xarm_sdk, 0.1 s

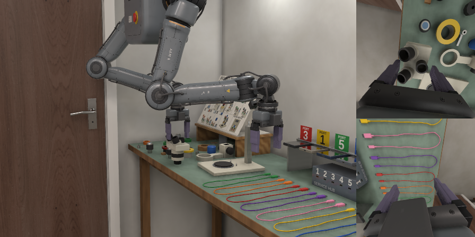R 269 -380 194, 0 0 -100, -96 -27 0, 94. L 155 197 129, 1 0 -100, 100 9 1, 79. Base. Camera -492 -1664 528, 33 93 -16, 94 -33 0
right.set_servo_cartesian([269.3, -379.7, 194.1, 179.9, 0.0, -74.5])
right.set_gripper_position(850)
left.set_servo_cartesian([155.3, 197.0, 128.6, 179.6, 0.1, 95.4])
left.set_gripper_position(711)
base.move(0.0, 0.0, 0.0)

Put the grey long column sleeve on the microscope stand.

right.set_servo_cartesian([269.4, -379.6, 194.2, 179.9, 0.0, -74.5])
left.set_servo_cartesian([166.8, 205.7, 166.6, 179.6, 0.1, 92.9])
base.move(-0.2, 0.0, 0.0)
